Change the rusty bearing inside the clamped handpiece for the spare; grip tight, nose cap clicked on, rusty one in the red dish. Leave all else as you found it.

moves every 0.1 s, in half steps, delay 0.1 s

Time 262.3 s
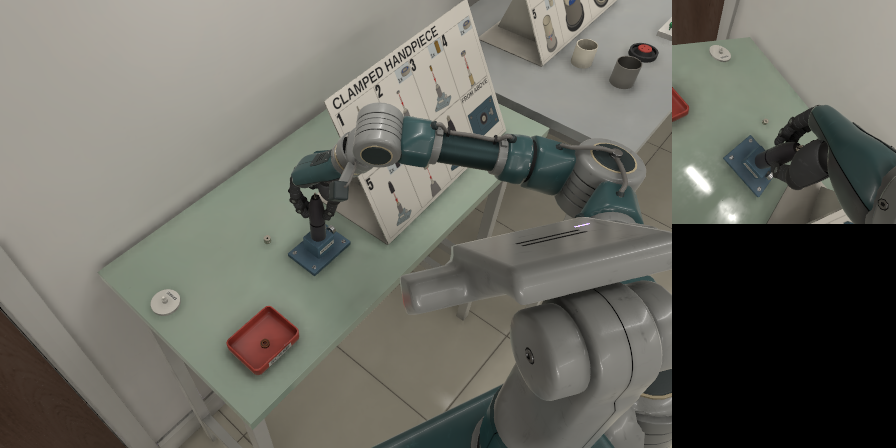C551 R486687412500600500414501550020t514528624i524563625m506564625r490542556l478541551e588651388

R500500496502608499500m500492497r499501500
R500500494501610497500e427488511
R500500494501610497500e411480510
R498500494499610498500
R497500493499608498500e402468500
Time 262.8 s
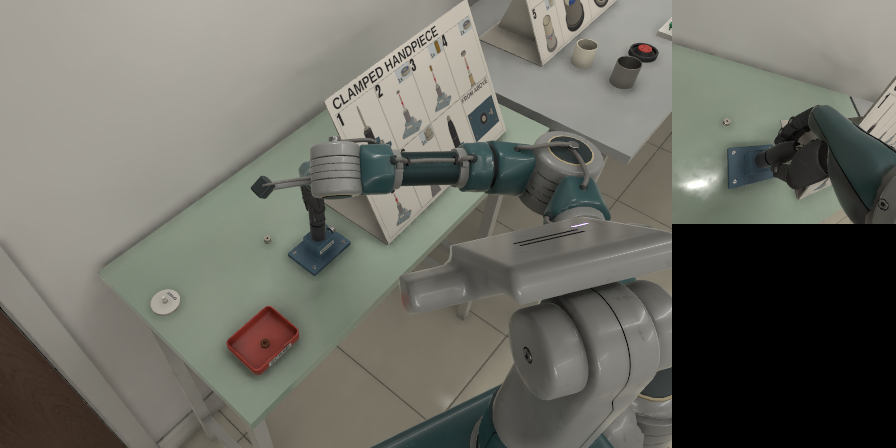C551 R486687412500600500489500599020t514529624i524564626m507565625r490543556l478541551e574649390

R497500493499608498500
R497500493501610497500
R497502493498610496500
R498500494498610496500e406378468
R498500494499610498500e409388460
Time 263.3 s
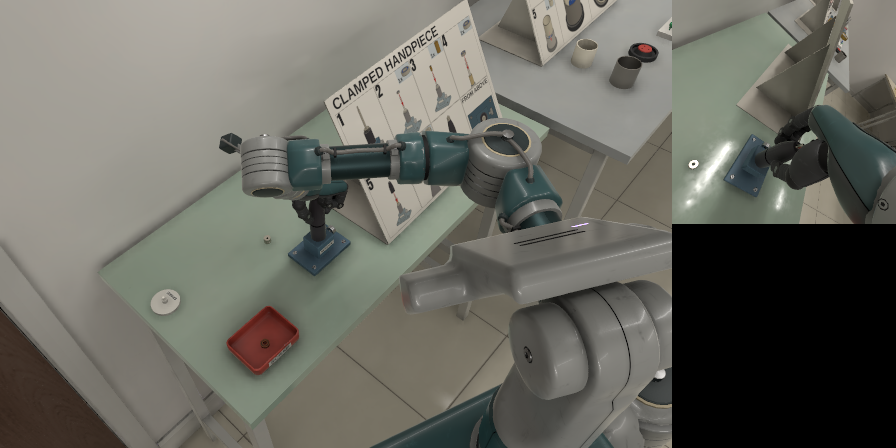C551 R486687411500600500573500568020t515529624i524564626m507565625r490543556l478541551e551641389

R498500494502610499500e415432458
R497502497500608500500e424476463
R497500497500588500500e443496472
R496500495500564500500e460508482
R496500495498548501500e470510486
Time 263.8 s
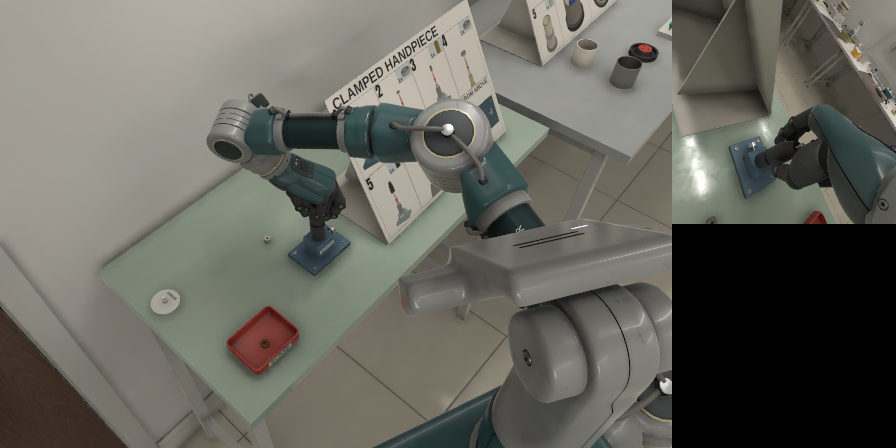C551 R486687412500600501599500490020t515529624i524564626m507565625r490543556l478541551e533624380

R497502497498544501500e468498481
R498502496498542501500e460484473
R496500495500530500500e465484474
hold
hold
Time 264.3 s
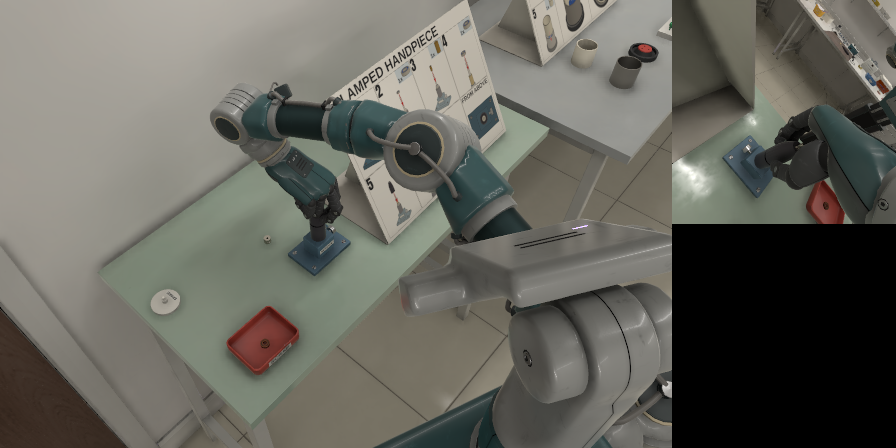C551 R486687412501600500591499458020t515529624i524564626m507564625r490543556l478541551e525622375

hold
R498498496500500500500
hold
hold
R498500496
R500498496500500500500
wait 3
R497500497t500510498i499492498m499493498
R497502497501498502500t500504499i500497499m500497499
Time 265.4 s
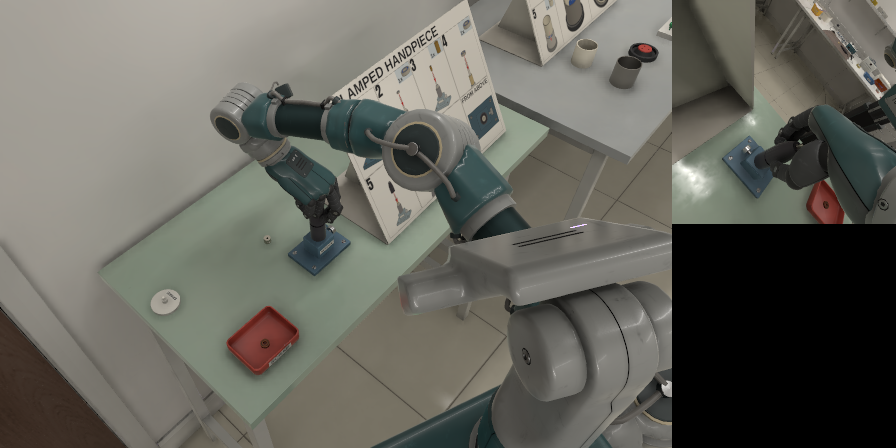C551 R486687412501600500591499458020t515529624i524564626m507564625r490543556l478541551e525622375

R497500497501496502500t500499500i500501500m501500500
R497500497501488502500m500501500e505508507
R498502496500454500500t500498500i499501500m500502500e521504515
R498500496500418500500t500497500i499501500m500502500e538490519
R498498496501394502500t500495500i500505500m500505500r500500501l500500501
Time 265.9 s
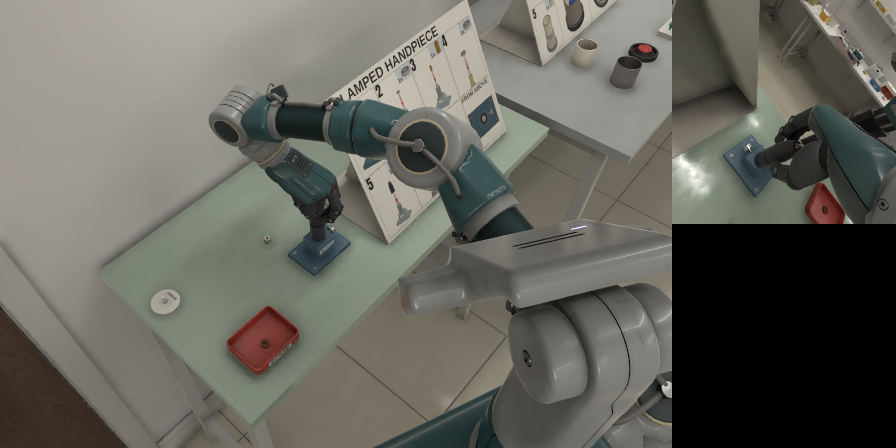C551 R485687412500600500595500470024t515527624i524566626m506567626r490543556l478541551e527622376

R500496496501390502500t500497500i500505499r500499502l500499504
R502498495500390500500r500498506l500499503
R502498495500392500500i500501500r500499504l501498505e567468515
R502500495498392501500l501500503e582486524
R503500497498392501500i500499500m500499499r500500502l500500503
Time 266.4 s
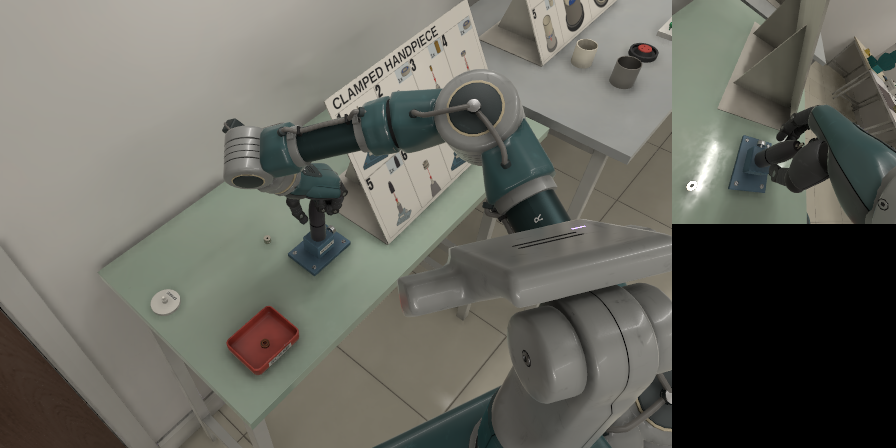C551 R485687411500600500581500559033t515523624i524572625m506571626r490541561l478540555e541612379

R503500497500390500500l500500502
R500498496500390500500r500500502
R500498496500392500500r500500502l501500501e601500512
R501500497499392503500r500500502l501500501
R502500499499392503500e600518506
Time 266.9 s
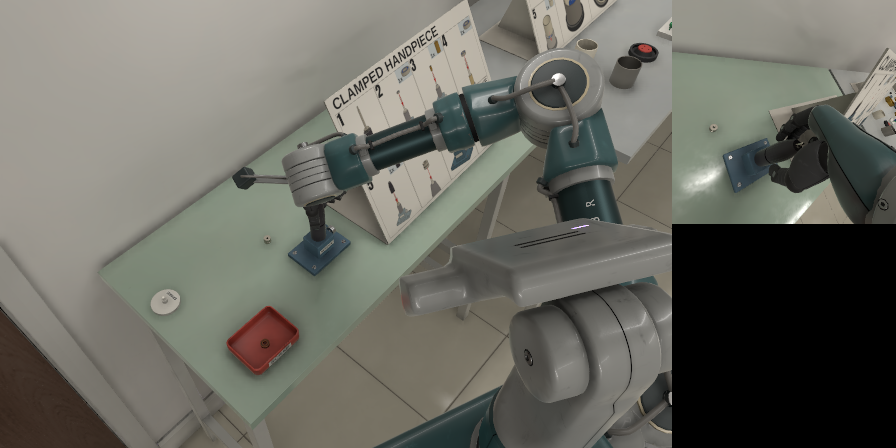C551 R486687411501600500499500600032t515523624i524571625m506570625r490541564l478540558e564610384

R502500499499392503500r500499501l500499501
R500500500501404502500
R500500500499416503500e551528502
R500500500498422501500r500500501
R498498501498424501500
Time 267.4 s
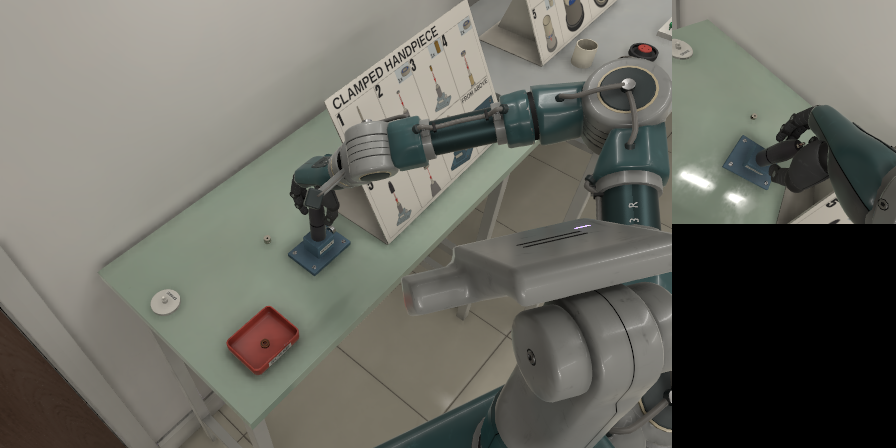C551 R486687411500600500423500563032t515523624i524571625m506571625r490540566l478539560e584616385

R498498501501426502500e522582517
R498500501501424502500e513608521
R500502500500416500500e493624520
R500500500500408500500
R499500498500400500500
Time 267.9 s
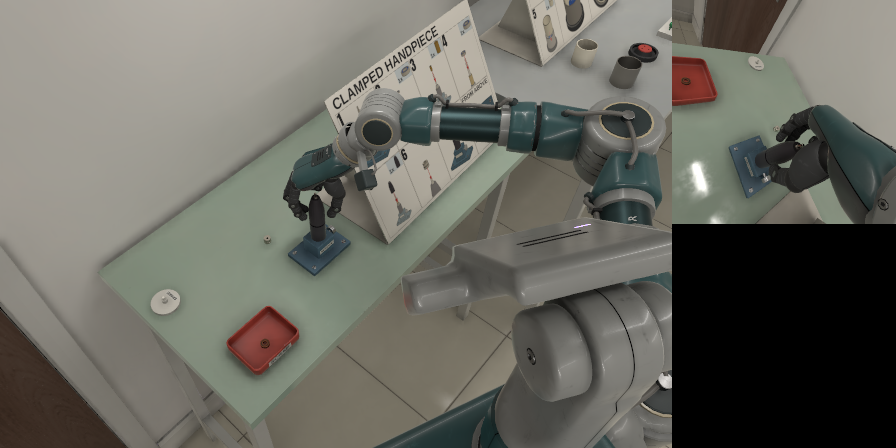C551 R486687412500600500400500501032t515523624i524571625m506571625r490540566l478539560e588635388

R497498499501398502500
R497498497501428502500
R497498497500468500500
hold
hold
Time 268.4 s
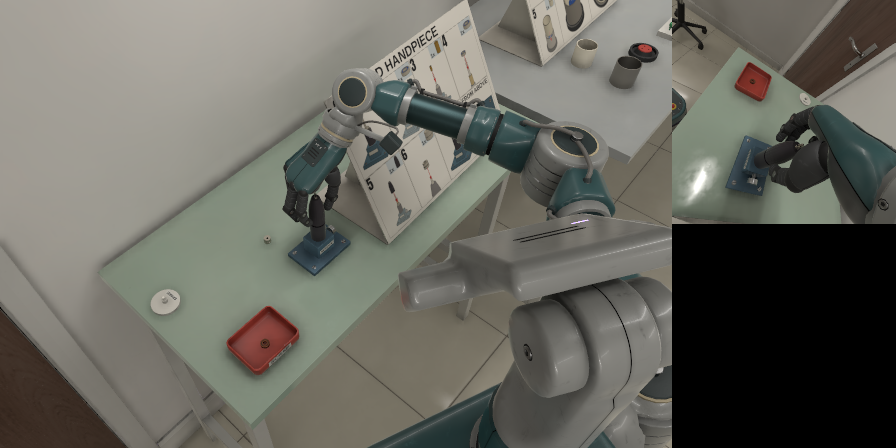C551 R486687412499600500420499440032t515523624i524571625m506571625r490540566l478539560e575644391

hold
Rt500504500i500496500m500496500
hold
Rt500504500i500495500m500496500
Rt500503500i500496500m500496500
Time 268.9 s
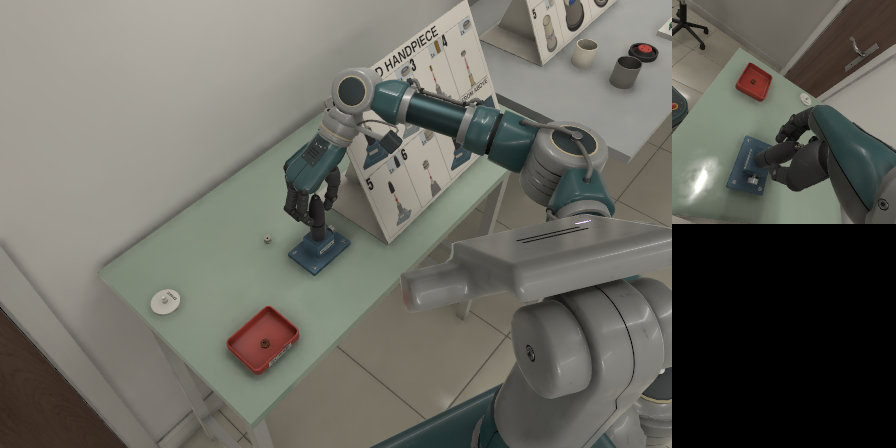C551 R486687412500600500420500440027t515526624i524568625m506568625r490540566l478539560e574644391

Rt500503500i500495500m500496500
Rt500501500i500499500m499500500
Rt500506499i499498499m500498499r500500498l501501499
Rt501512497i499495498m500496498r500500497l501500497
R501500497500518500500t501513496i499494498m500494498l501500497
R501500497500558500500t501513496i499492498m500493498r500500497l501500497
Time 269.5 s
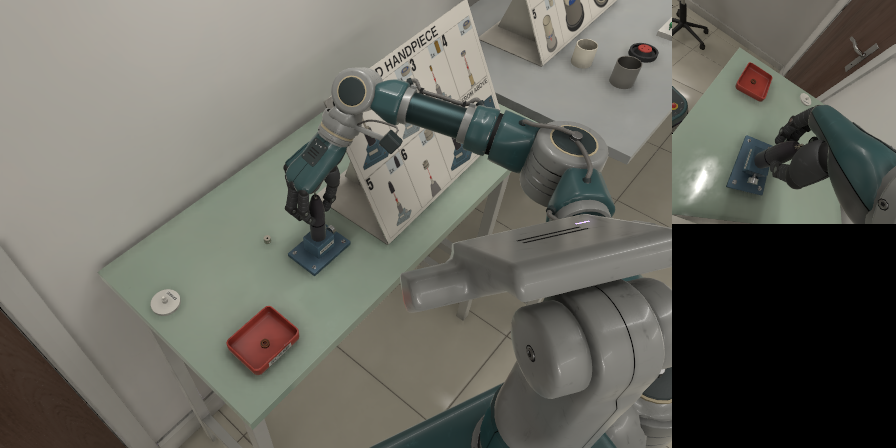C551 R486687412500600500420500441021t515529624i524565625m506565625r490540564l479539558e574644391

R501500497502590499500r500500497
R501500497502598499500r500500497l501500498e569462488
R500500496500594500500r500500497l500500498e549444488
R500500496500590500500
R500500496500586500500t502512497r500501497l500501498
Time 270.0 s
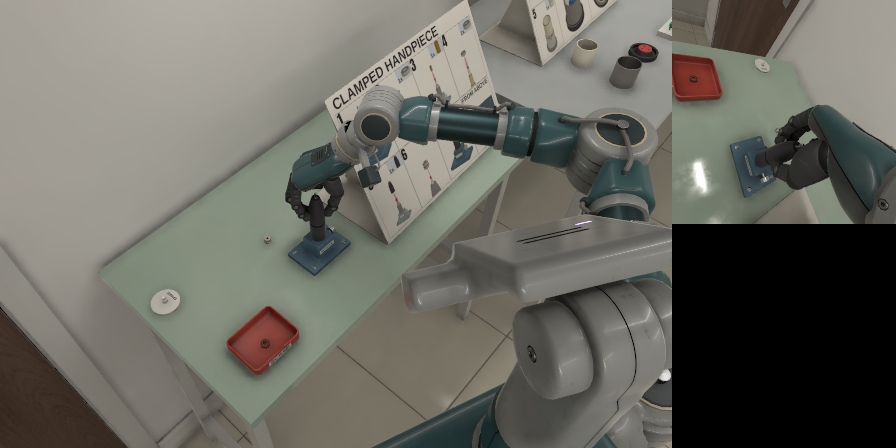C551 R486687412500600500400500510020t514529624i524564625m507565625r490540560l479539554e588637389

R500500496500584500500e495448493
R500500496502584499500
R500500494501586497500r500501498l500501499
R500500494501594497500e445470504
R500500494501604497500
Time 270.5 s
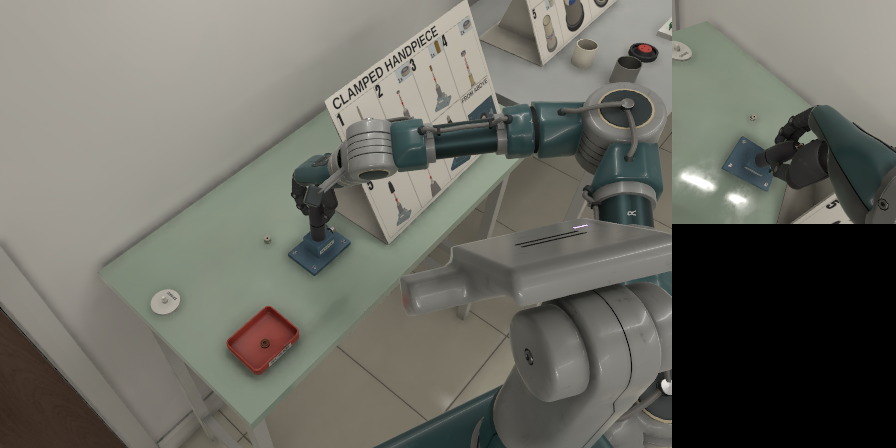C551 R486687412499600499433500574020t515530624i524565625m507565625r490541557l478541552e586626387

R500500494501608497500m499492497r500502499l500501499
R498500494501610497500e399486502
R498500496501612497500
R498500496501612497500e393500493
R498500496500610496500
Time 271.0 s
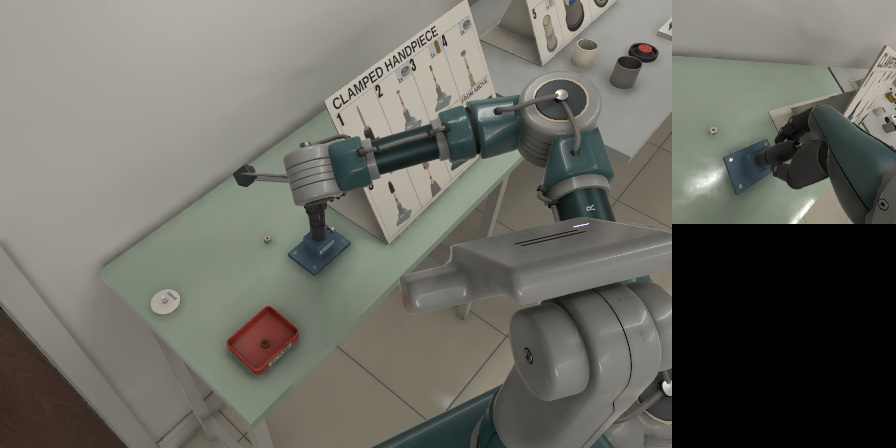C551 R486687411499600500520500598020t515530624i524565625m506565625r490543556l478542551e565622388

R497500497498610496500
R497500497498610496500e406510479
R497500497499610498500e409490469
R497500497501610497500e414488465
R497500497501608497500e427508470
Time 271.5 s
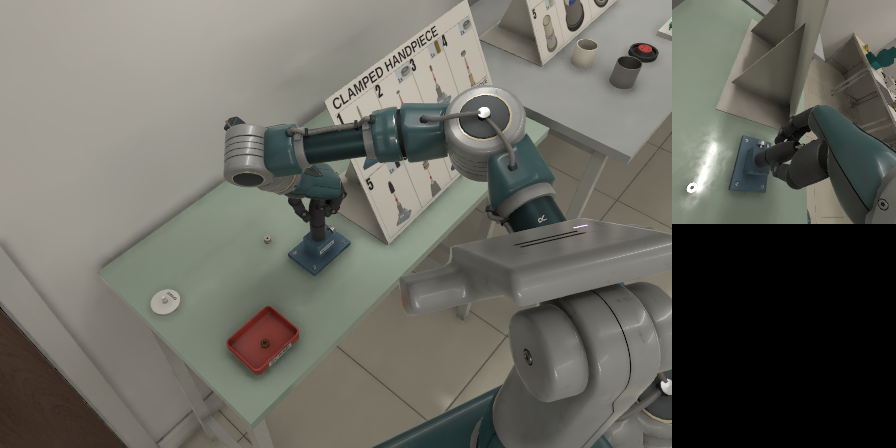C551 R486687412500600500591500540020t515529624i524565625m506564625r490543556l478542551e542623383

R497500497501588497500e444514476
R497500497500562500500
R497500497500544500500
R497500497500538500500e478512490
R498500496500538500500e475500487
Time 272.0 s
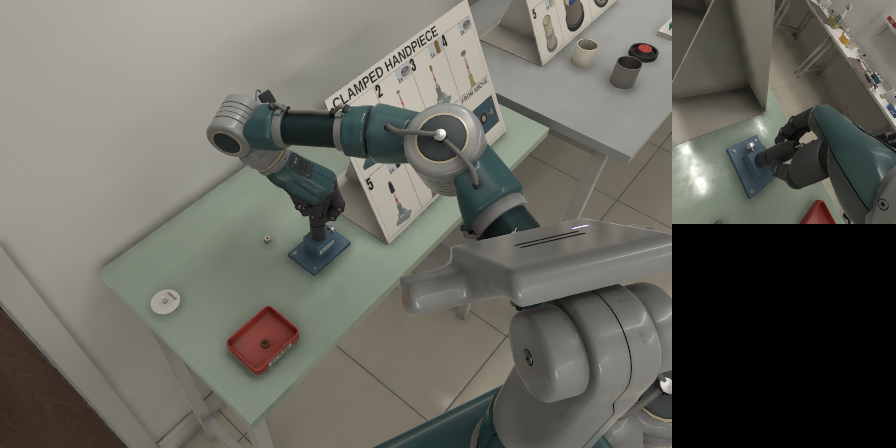C551 R486687412501600500598499479020t515529624i524565625m506565625r490543556l478542551e531625379

R498500496500534500500e469486478
R499500498500520500500
hold
hold
Rt501508498i499495498m500496498
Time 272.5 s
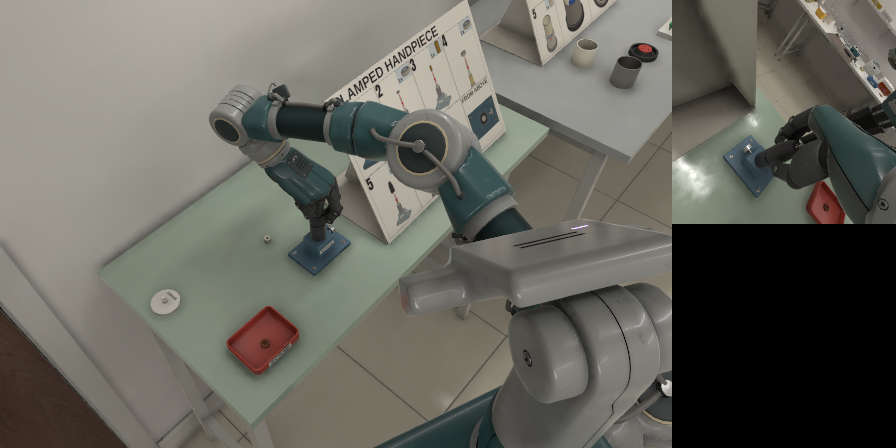C551 R485687412501600500592499461020t515530624i524565625m506565625r490543556l478542551e526623376

R497500497501496502500t500502500i500499500m500499500
R498500496501494502500t500499500i500501500m500501500
R498500496500486500500t500498500i500501500m500501500e507508506
R501502497498450501500t500498500i500501500m500501500e523502514
R501502497498410501500t500497500i500502500m500502500
R503498497501386502500t500496500i500503500m500504500
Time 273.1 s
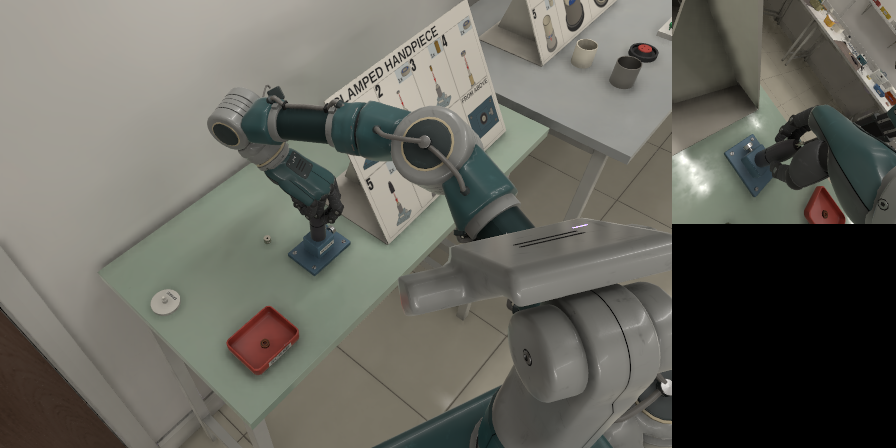C551 R485688412500600500597500474025t515528624i524568626m506567625r490543556l478542551e528623377

R502496495500380500500t500497500e557454513
R502496495500380500500t500498500r500499502l500500502
R500498496500380500500r500498506l501498505e580474520
R502498495500382500500t500499500r500498504l500499503
R502500495500382500500r500497504l501498505
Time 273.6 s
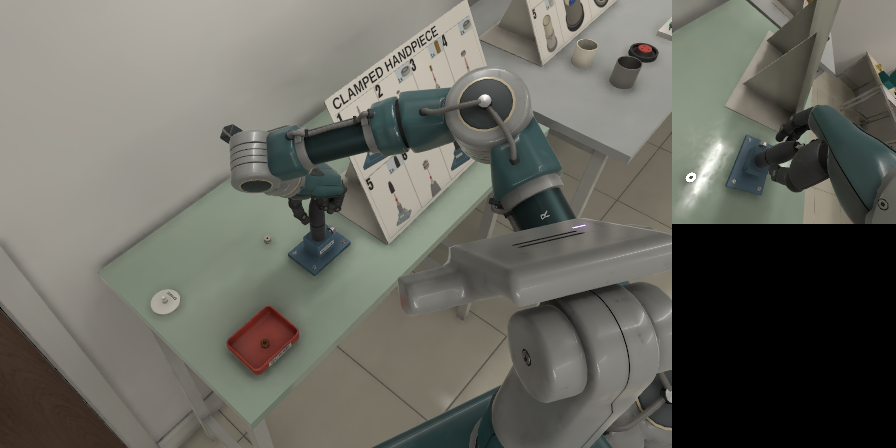C551 R486687411500600500572500569032t515524624i524571626m506571625r490542558l478541553e544612381

R503498497499382503500i499500500r500498504
R501500497499380503500l501499504
R501500497498382501500l500500502e611514510
R501502497500384500500r500501501
R501498497501396502500r500501501e583524502
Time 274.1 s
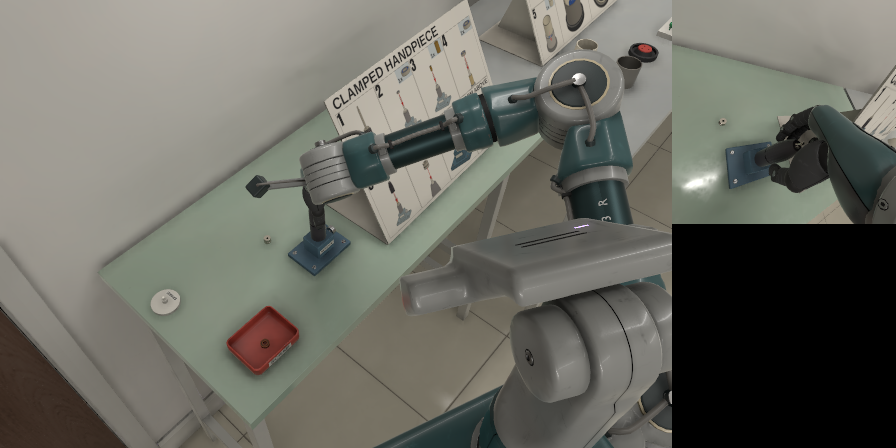C551 R486688411501600500477501597032t515524624i523571626m506571625r490539564l479539559e571612385

R502500499499408503500r500501501
R500500500499418503500
R499500503498422501500
R499500503498424501500
R499500503499426503500e517572515
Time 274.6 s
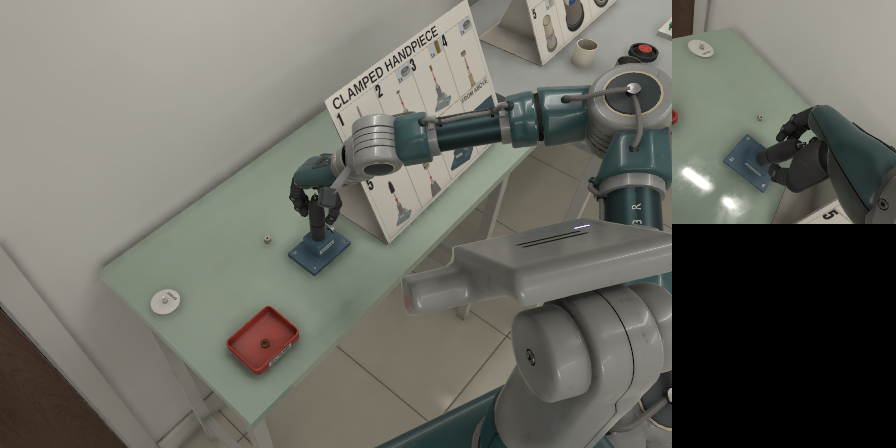C551 R487688411501600500414500551032t515523624i523571626m506571625r490540565l479539559e586619385

R498500501499422503500e506602519
R498500501500416500500e484614520
R500500500500408500500e459602517
R499500498500398500500
R498498496501400502500
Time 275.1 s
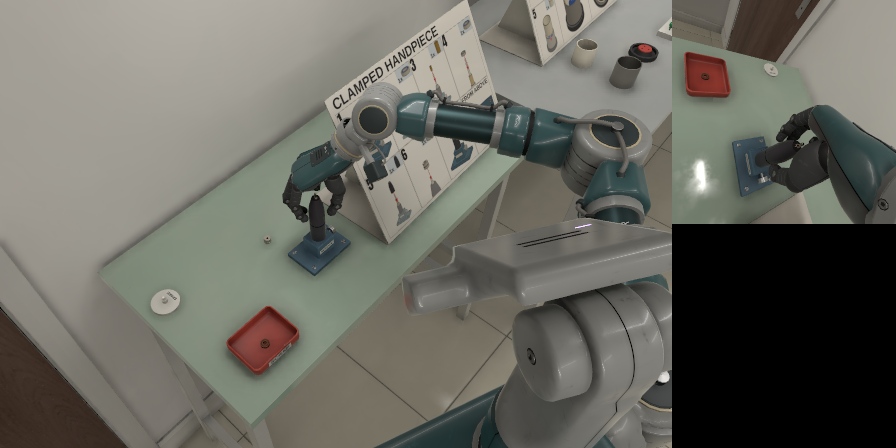C551 R487688412501600500401501483032t515523624i523571626m506571625r490540565l479539559e585641389

R496498495501434502500
R498498496500472500500
hold
hold
Ri500499500
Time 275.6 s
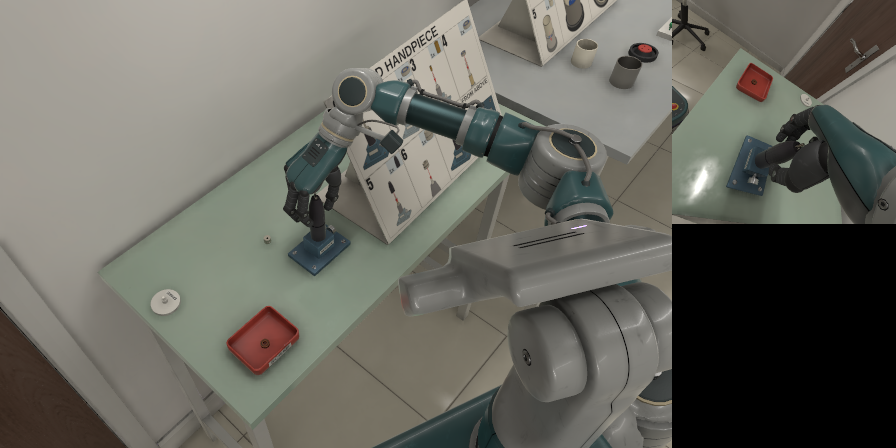C551 R487687412499600499420499439032t515523624i523571626m506571625r490540565l479539559e574646391

Rt500504500i500494500m501495500
hold
Ri500494500m500495500
Rt500503501i500499500m500495500
R499500498m500499500
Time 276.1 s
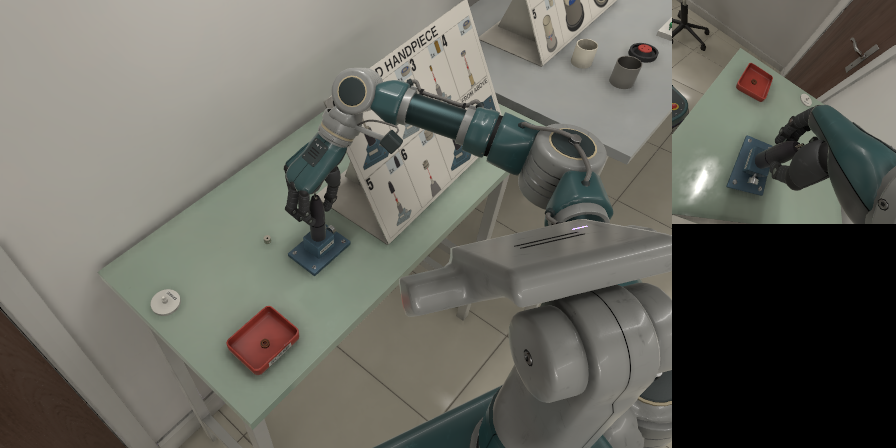C551 R486687412500600499420499440024t515527624i524566626m506566626r490540565l479539559e574646391

Rt499500500i500497499m500499499
Rt500505498i500494498m500496498
Rt501510497i499491498m499493498r500500497l500500497
Ri499493498m500494498l501500497
Rt501508498r500500497
R499500498502528499500t501510497i499493498m500495498r500500497l501501498
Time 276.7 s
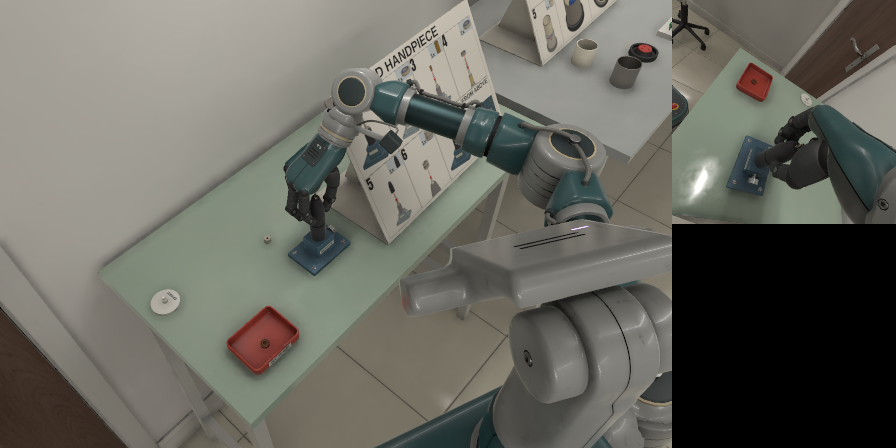C551 R486688412500600499420500440021t515528624i524564625m506565625r491540563l479539557e574646391

R502500499502568499500t501509498i499494499l500500498e559484497
R503500497502594499500m499496499r499500497l500500498
R501500497500598500500t501510497i499493498r499500497l500500498e563456489
R500500496500592500500t501511497i498491497m500493497l500501498
R500500496500588500500r500501498l500501498
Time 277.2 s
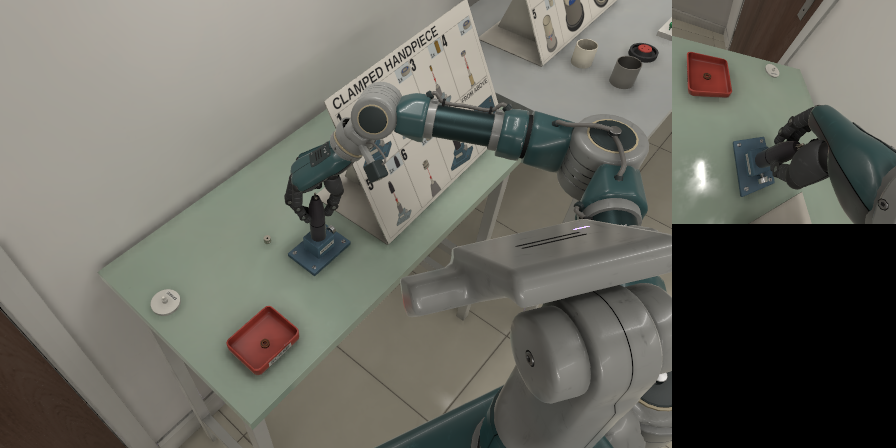C551 R486688412501600500400501497021t515529624i524564626m506565625r490540559l479540554e586640389

R500500496500586500500t501512497l500501498
R500500496502586499500t502512497m500493498r500501499e498448494
R502500495502586499500r500501499l500501499
R502500495502586499500e463462500
R500500494501594497500
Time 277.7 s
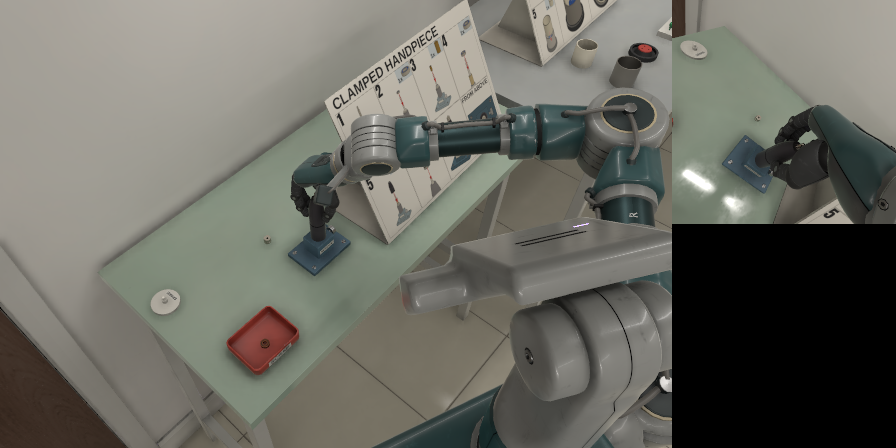C551 R486688412500600500425500566020t515530624i524565625m507565625r490541557l478542551e588629387

R500500494501604497500r500502499
R498500496501610497500e406480505
R498500496501612497500
R498500496501612497500
R498500496501610497500e397506493
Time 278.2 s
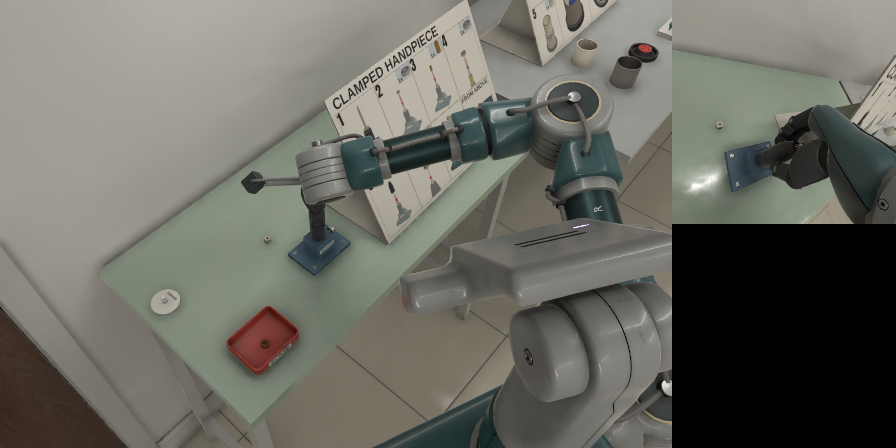C551 R486688412499600500505500600020t516529624i524565625m507565625r490543556l478542551e570623388

R498500496499610498500e397504487
R497500497499610498500t500510497i499492498m499495498e398498480
R497500497501610497500t500509498i499493499e407496474
R497500497501610497500t501510497i499493498e411494470
R498500496501610497500t501512497i499492498m500494498e420504471
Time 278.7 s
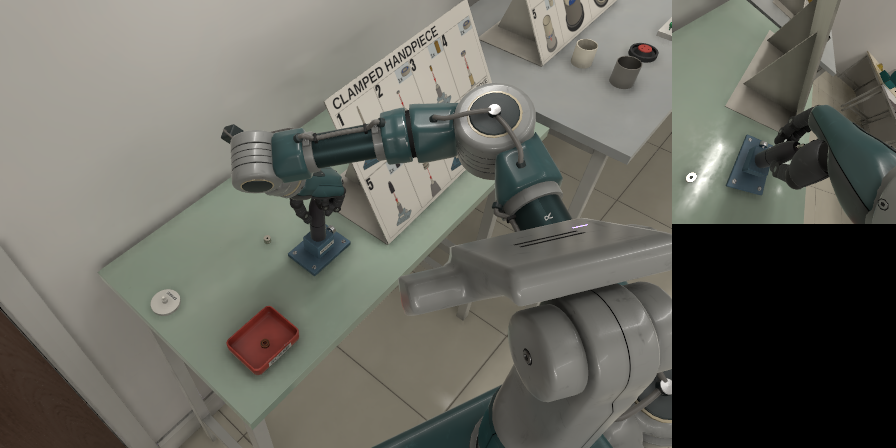C551 R486688412500600500585500553021t515529624i524564626m506564625r490543556l478542551e546623385

R497500499500604500500t501513496e430510473
R497500499500580500500i498492498
R497500497500554500500
R498500496500540500500t503512497m500493497e480516493
R498500496500536500500e478506490
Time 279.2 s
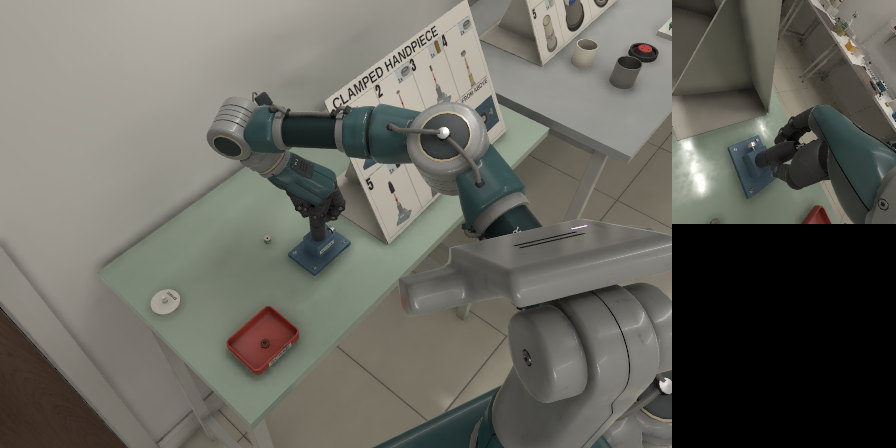C551 R486688412500600500599500485020t515529624i524564626m506565625r490543556l478542551e532625379

R498500496500536500500e477498486
R499500498500532500500e469486478
R499500498500520500500
hold
hold
